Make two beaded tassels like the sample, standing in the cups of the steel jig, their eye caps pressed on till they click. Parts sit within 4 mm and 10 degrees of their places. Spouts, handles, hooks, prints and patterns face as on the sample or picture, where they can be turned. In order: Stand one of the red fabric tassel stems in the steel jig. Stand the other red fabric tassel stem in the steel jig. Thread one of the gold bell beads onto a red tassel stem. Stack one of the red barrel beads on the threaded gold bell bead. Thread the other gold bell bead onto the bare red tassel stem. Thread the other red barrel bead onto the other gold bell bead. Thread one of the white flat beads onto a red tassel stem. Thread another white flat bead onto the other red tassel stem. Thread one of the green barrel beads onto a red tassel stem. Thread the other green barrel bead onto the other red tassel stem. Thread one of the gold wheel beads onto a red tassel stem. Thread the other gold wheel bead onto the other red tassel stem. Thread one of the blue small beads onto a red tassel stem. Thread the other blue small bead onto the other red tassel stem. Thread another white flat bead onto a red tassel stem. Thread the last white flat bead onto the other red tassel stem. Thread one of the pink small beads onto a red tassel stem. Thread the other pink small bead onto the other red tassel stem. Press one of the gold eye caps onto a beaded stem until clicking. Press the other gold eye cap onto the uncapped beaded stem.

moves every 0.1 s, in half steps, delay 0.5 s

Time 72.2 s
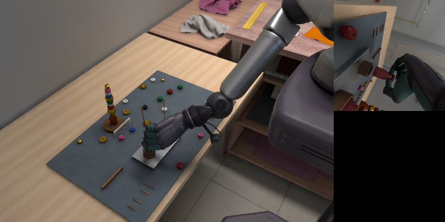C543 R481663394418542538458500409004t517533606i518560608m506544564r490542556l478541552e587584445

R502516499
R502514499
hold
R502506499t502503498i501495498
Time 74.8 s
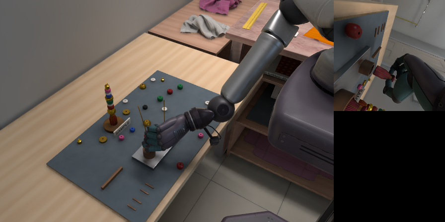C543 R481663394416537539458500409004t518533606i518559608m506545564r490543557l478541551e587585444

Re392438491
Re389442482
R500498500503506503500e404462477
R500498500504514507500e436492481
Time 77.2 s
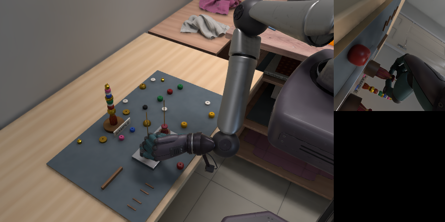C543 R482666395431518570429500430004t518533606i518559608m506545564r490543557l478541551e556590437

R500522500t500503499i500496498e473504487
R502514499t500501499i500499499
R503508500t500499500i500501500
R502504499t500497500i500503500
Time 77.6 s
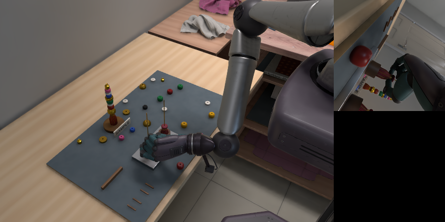C543 R482668395431518570429500430004t518533606i518559608m506545564r490543557l478541551e555591437

Rt500494501i500505500
Rt499490500i499511499m500499505r500500503l500499502
Rt499493500i499508500m500500506r500498506l500498506
Rt499497499m500500506r500499504
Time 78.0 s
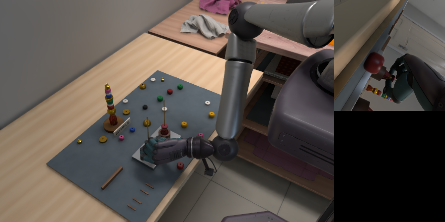C543 R482671395431518570429500430005t518533606i518560608m506545564r490543557l478541551e552592435

Rm500500505r500497504l500499503
R507496496499500498500t500501500m500499504r500498503l501500502
R515492490495504494500m500499504r500499503l501500502
R528480484487508488500i500499499r500500502
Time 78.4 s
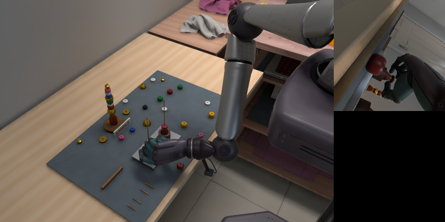C543 R482671395431518570429500430019t517524607i517569608m506545567r490542559l478540554e552592435

R542462482479514481500r500500502l500500502
R553440491472518477500t500496500i499503500r500500501l500500501
R555420505467520473500e548420543
R549408523465522472500t500497500e559394550
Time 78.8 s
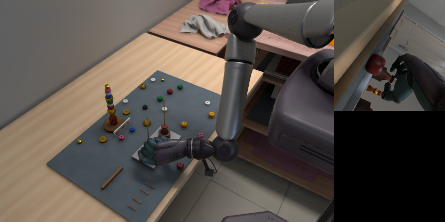C543 R482671394431520570429500430018t517524606i517570608m506544573r490540564l479539558e552592435

R542402540464522473500i500501500e566372546
R530404553462522475500e574354539
R518414567461522476500
R503430574461522476500
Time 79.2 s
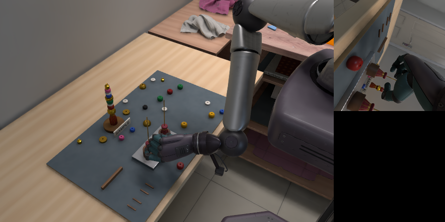C543 R490663393441538572423500437022t517521607i517572608m506544574r490540566l478539560e557584440

R490448580459522477500
R476470582458522478500e542382490
R464494587457522481500e524416488
R453522583456522483500e499454490
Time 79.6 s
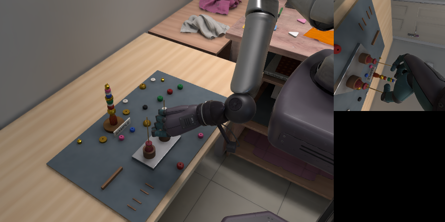C543 R496651399456558568416500445023t517521607i517573608m506544574r490540566l478539560e565568446

R446550581456522483500e476490494
R442578571456520485500
R446602560457520487500
R454618548458520488500
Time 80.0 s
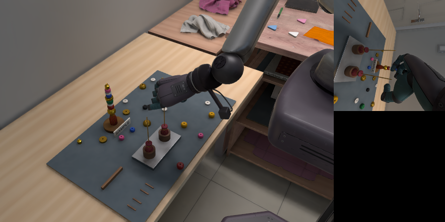C543 R493644414475580555409500458023t517521607i517573608m506544574r490540566l478539560e575541446

R465628536462518490500
R476620524469516492500
R488596513476512494500
R495564504485508497500
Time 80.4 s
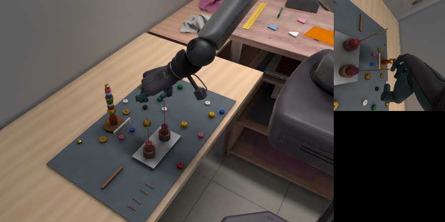C543 R485656426488593536405500469023t517521607i517573608m506544574r490540566l478539560e570542445

R500534500492504499500
hold
hold
hold
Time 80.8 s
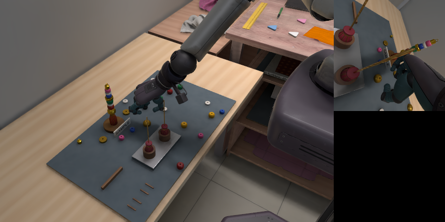C543 R480676430496598518402500478023t517521607i517573608m506544574r490540566l478539560e562557445

hold
R499510498
R499524498t500501500i500499500
R499532498t500503499i500497499m500500499r500500499l500500499
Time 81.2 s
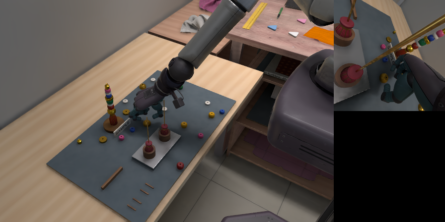C543 R480680430497599514402500480023t517521607i517573608m506544574r490540566l478539560e562561445

R500530500t500501500i500499500m500499500r500500501l501500500
Rt500503499i500497499m500500499r500500499
R500508500t500499500i500500501m500500501r500500501
Rt500502499i500497499m500500499r500500499
Rt501503500i501495500m500500501r500500501
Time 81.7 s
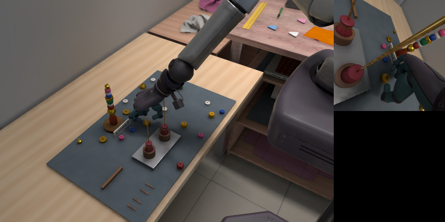C543 R479682430497599514402500480023t517521607i517573608m506544574r490540566l478539560e562562445

hold
Rt500503501i500496501
Rt500503500i500495500
Rt500501500i500498499m500500499r500500499
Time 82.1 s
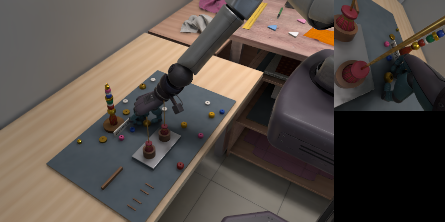C543 R479686430497599514402500480019t517523606i517570608m506544574r490540566l479539559e562566445

Rt500503499i501496498m500500497r500500497l500500498
Rt500505498i501494497l500500497
R502500499m500500497r500500497
Rt500507498i501492497m500500497r500500497l501500497
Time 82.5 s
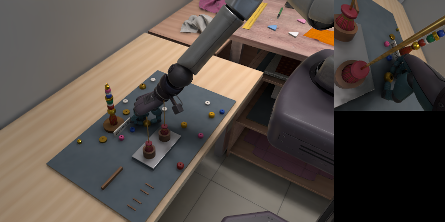C543 R479686430497599514402500480014t517526606i517566608m506544575r490540566l479539560e562566445

Rt501507498m500500497r500500497
Rm500500497r500500497l501501498
Rm500500497r500500497l500500498
hold
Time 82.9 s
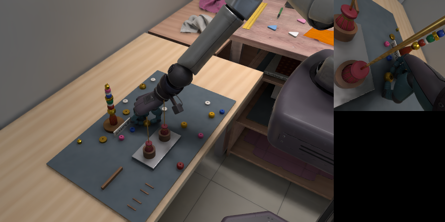C543 R479686430497599514402500480013t517527606i518565607m506544572r490540564l479539557e562566445

R502500499m500500497r500501497l500500498
R502498499
R502492499500504500500m500500497l500501498
R503480497500508500500
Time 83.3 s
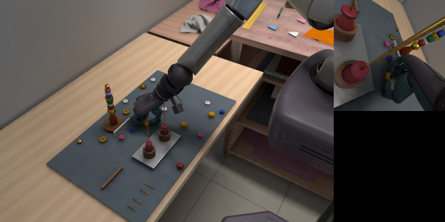C543 R479686430497599514402500480012t517527607i517565608m506544568r490540560l479540555e562566445

R507456496500518500500m500501498r499501499l500501499e515474505
R516428494500530500500t500505497i501494497l500501499e526450509
R528404489500542500500t500503498i501496499r499502499
R538392483500548500500t499502498m500500501r500501500l500501501
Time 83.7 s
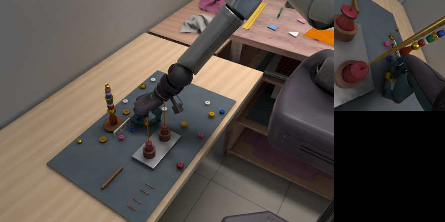C543 R479686430497599514402500481012t518527607i517565608m506544565r491541557l479540552e561566445

R546388476500550500500t499503498i501495498r500501501e544424505
R549388471500550500500e540432500
R551392467500550500500t500504498i501494497r500501500e534436497
R550398463502550499500t500504498i501494497m500500499r500501499l500500499e526438496
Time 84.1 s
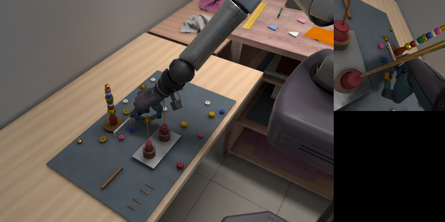C543 R481676429499599514400500495012t518528607i517565608m506545563r490542556l478541551e565559446

R548408461502550499500t501506498i501494498e512448492
R543418458500550497500t501505499i501495499m500501499r500500499e498458491
R537434460499548498500t500501502i500499503m500499511r500497510l501497508
R530450464500548500500t500501503i500498503r500497510
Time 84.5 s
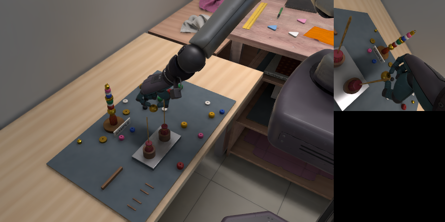C543 R489658425503599513403499524009t517529606i518562607m506544564r490543557l478542552e573547447

R522468470500542500500t500502502i500498502
Rt500504500i500495500
Rt499504500i500496500
R502498496502504499500t499504500i500497500
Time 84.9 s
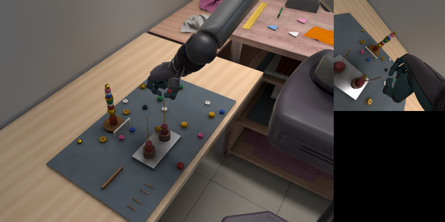C543 R496643419507599512414500551000t518535604i519556606m506544565r490542558l478541552e574540446

Rt500504500
Rt500504500
Rt500500499i500498499
Rt501501498i501497498m500500499r500500499l500500499
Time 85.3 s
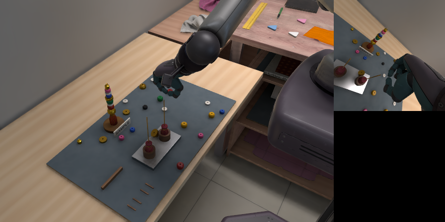C543 R499640415509599511424500565000t518538606i519553608m506543574r490540566l479539559e571539445

R502498499500496500500t500498500i500500499
R502496499500488500500t500491501i499511500m499500500l501500500
R502496499498476501500t499486500i498516500m500500501r500500501
R502494499497466500500t499486500i498516500r500500501l500500501
R499496498497456500500t499490500i498511500e537474497
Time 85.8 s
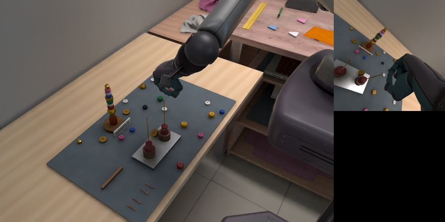C543 R499640415509599511425500566000t517539606i519552608m506543574r490540566l479539559e570540445

R497496500497452500500t500495500i499506500
R497500500497450500500
R496500501497450500500e532472494
R496504498496450498500
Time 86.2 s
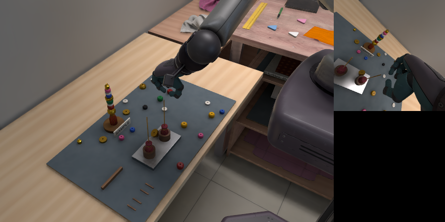C543 R498639415508599511418500557012t517527606i518566608m506543574r490540566l479539559e572537445

R494504500496450498500
R493506498497450500500
R492508499497450500500
R490512498497450500500
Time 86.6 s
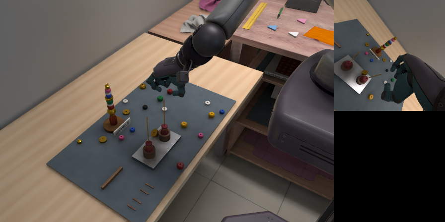C543 R498639415506599512405502532020t517523606i517572608m506543574r490540566l478539560e578532444

R490512498496450498500
R490514498496448498500
R490514498497448497500
R490516498497450497500
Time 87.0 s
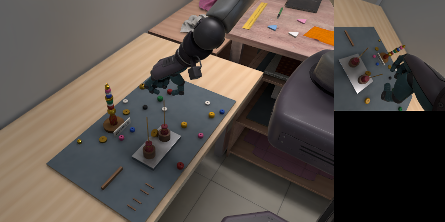C543 R496640415503599511400503504020t517523606i517572608m506543574r490540566l478539560e578527442

R490518498497450497500
R490520498497450497500
R489520496499450498500
R489522496499450498500e437504483
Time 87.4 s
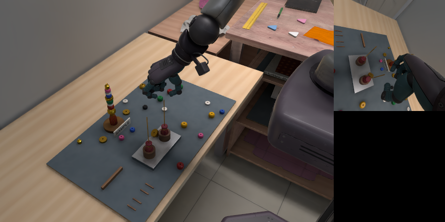C543 R494643415501599510403504474020t517523606i517572608m506543574r490540566l478539560e571521438

R490522495500450497500e437510483
R490522495500450497500
R490524495499450496500
R492524497499450496500
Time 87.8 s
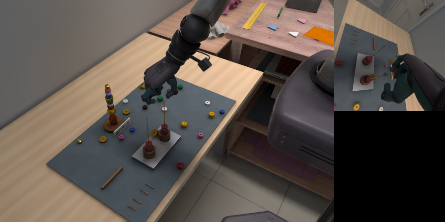C543 R492646415500600509415505448020t517523606i517572608m506543574r490540566l478539560e561519435

R492524497500450497500
R492524497500450497500
R492524494500448497500
R492524497502450496500
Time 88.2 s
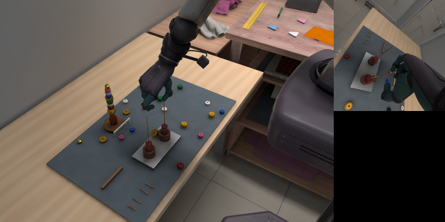C543 R490650414499600509433506426020t517523606i517572608m506543574r490540566l478539560e552521432

R493526495502450496500
R495524497502450496500
R496526495502448496500e452534481
R497524497503450497500e453532480
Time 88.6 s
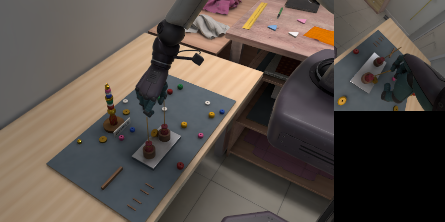C543 R488654413498600508458507410020t517523606i517572608m506543574r490540566l478539560e544526431

R497524497503450497500e455532478
R497522497502452499500e462530480
R500522497502456499500
R502540499502468499500
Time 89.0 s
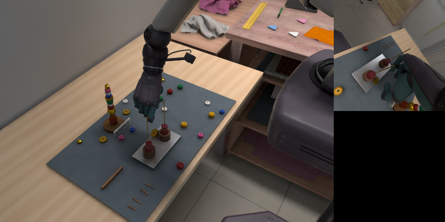C543 R487659413498600508486508401020t517523606i517572608m506543574r490540566l478539560e536531428

R503562497
R502572499
R502566499500498500500
R503544500
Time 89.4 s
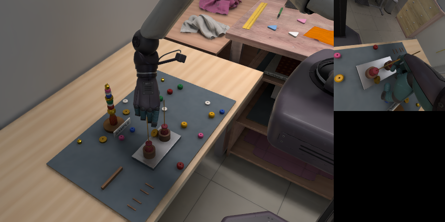C543 R486663413496600509513509401020t517523606i517572608m506543574r490540566l478539560e530536425

R503524500
hold
hold
hold
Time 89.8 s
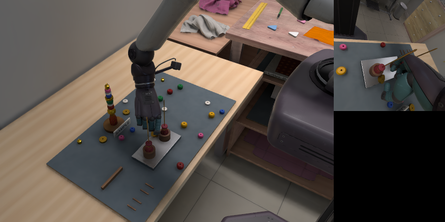C543 R486673412497600509521509403020t517523606i517572608m506543574r490540566l478539560e526546425

hold
hold
hold
R503498500
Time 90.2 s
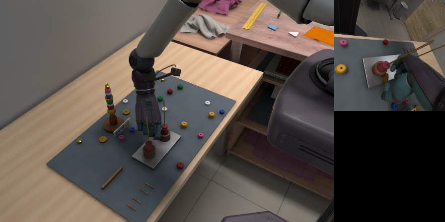C543 R486676412496600509521509403020t517523606i517572608m506543574r490540566l478539560e526549425

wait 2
R501510502
R501522502i500499500
R503530500t500503499i500497499m500500499r500500499l501500499
R503528500t500501500i500499500m499500500r500500499l501500500
R503520500t500503499i500497499
Rt500499500i500500501m500500501r500500501
Rt500501500i500498500m501500500r500500499
Rt500503501i500496501r500500501
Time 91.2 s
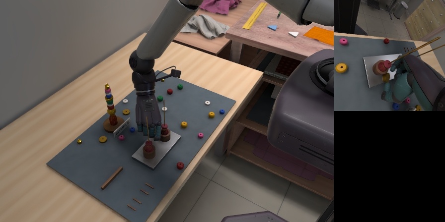C543 R486679413496600509521509403019t517523606i517571608m506543574r490540566l478539560e526551425

R502498499i501495500
Rt501504500i501495500
Rt500500499i500499499
Rt500503498i500497498m499500499r500500498l500501499
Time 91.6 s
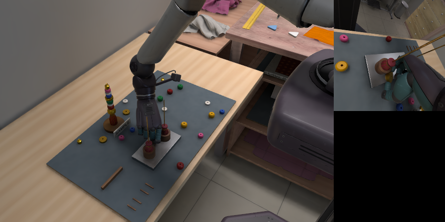C543 R487682413496600509521509403017t517524606i517569608m506543574r490540566l479539559e525554425

Rt500506498i501494497m500500497r500500497l500500497
Rl501500497
Rt501507498i501492497m500500497r500500497l501500497
Rm500500497r500500497l501501497
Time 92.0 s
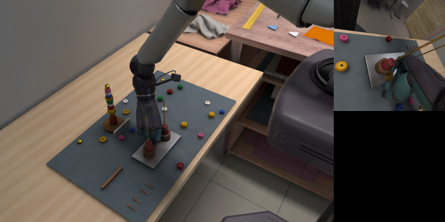C543 R486682413496600509521509403013t517526607i518566608m507543574r490540567l479539560e525554425

Rm500500497
Rm500500497r500500497l500500498
Rm500500497r500500497l500500498
hold
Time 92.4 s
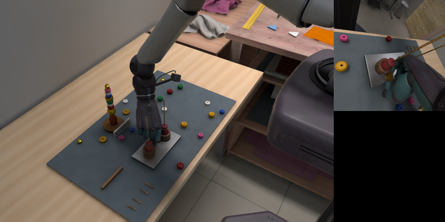C543 R486682413496600509521509403012t517527606i518565607m507543571r490540563l479539557e525554425

Rm500500497r500501497l500501498
R503496500
R503494500500502500500
R500490500500508497500m500501498r499501499l500501499
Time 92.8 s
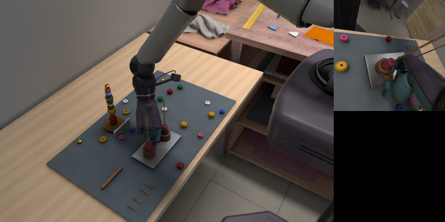C543 R486682413496600509521509403012t517528606i517565608m506543567r490540560l479540554e525554425

R500484503500518494500
R498474507501530492500
R500468513499540490500m500501500r500502499
R502466517498546489500
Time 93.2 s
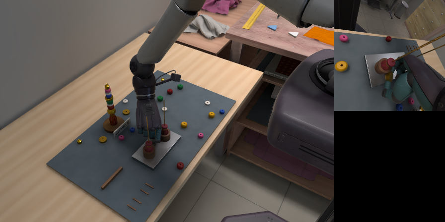C543 R486682413496600509521509403012t517528606i517565608m506543564r490541557l479541552e525553425

R504468523498548489500
R508472528497548487500
R513476531495548488500
R516478534495548488500
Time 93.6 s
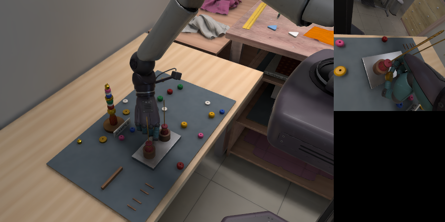C543 R486678414502600509507509401012t518528606i517565608m506545563r490542556l478541551e526551425

R517482535494548490500
R519486537494548490500e527494519
R523490539494548490500e528498521
R526494539492548491500e527500519
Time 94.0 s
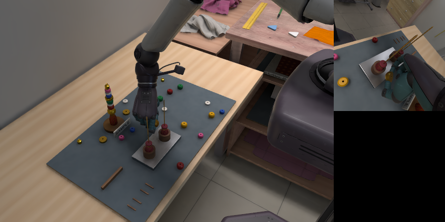C543 R487674418511599506481508402013t518528606i517565608m506545563r490543556l478541551e530547428

R527496540491548489500e535502522
R528498539489548491500e537506524
R530502538491548492500
R531504536491548492500
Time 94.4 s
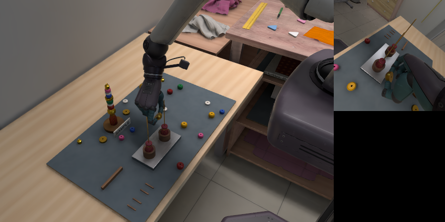C543 R490671424518598498455506411013t518528606i517565608m506545563r490543556l478541551e535546432

R533506535489548494500
R533508535489548494500
R534510534488548495500
R533512532488548495500
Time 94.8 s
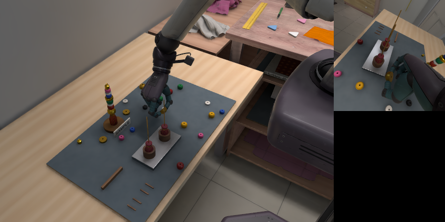C543 R495671430522597487433505426013t518528606i517565608m506545563r490543556l478541551e541546435

R533512529486548496500
R531514526487548498500
R531514524487548498500
R531516521489548499500
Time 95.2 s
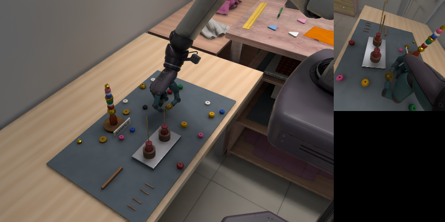C543 R499672435521595477417504444013t518528606i517565608m506545563r490543556l478541551e547547439

R531516521487550500500
R528516518487550500500
R527516516487548500500
R525518513489548502500
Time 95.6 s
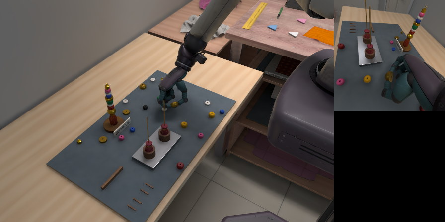C543 R505675440514592463404503472013t518528606i517565608m506545563r490543556l478541551e558551444

R522518510487548503500
R519518507488548505500e567528511
R517518507488548505500
R514516504490546506500
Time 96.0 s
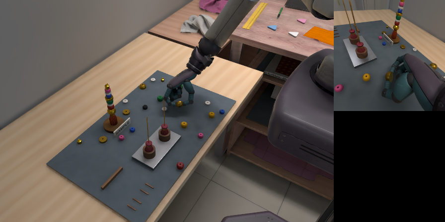C543 R509677443502589454400502500013t518528606i517565608m506545563r490543556l478541551e568554447

R510514502490542506500
R506510500492532507500
R503506497495522504500
R502504499
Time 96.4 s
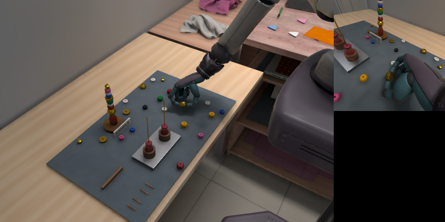C543 R512680444487585449404501527013t518528606i517565608m506545563r490543556l478541551e579558448

hold
hold
R502498499
hold
